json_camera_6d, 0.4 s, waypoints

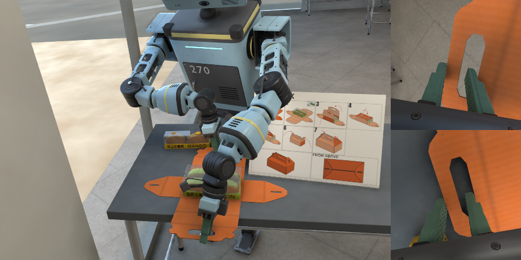R 87 70 1348, 25 88 42, -25 47 -84, 27. L 28 302 957, -18 98 11, 26 -6 96, 27. Base. Camera 732, -9 -88 -47
{"right": {"position": [0.087, 0.070, 1.348], "rotation": [0.936, -0.103, -0.338, -0.253, 0.472, -0.845], "gripper": 0.027}, "left": {"position": [0.028, 0.302, 0.957], "rotation": [-0.948, -0.199, 0.249, 0.264, -0.055, 0.963], "gripper": 0.027}, "base": [0.000, 0.000, 0.000]}

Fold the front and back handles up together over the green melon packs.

{"right": {"position": [0.084, 0.063, 1.338], "rotation": [0.911, -0.196, -0.363, -0.240, 0.464, -0.853], "gripper": 0.026}, "left": {"position": [0.028, 0.292, 0.956], "rotation": [-0.932, -0.287, 0.220, 0.248, -0.064, 0.967], "gripper": 0.025}, "base": [0.000, 0.000, 0.000]}
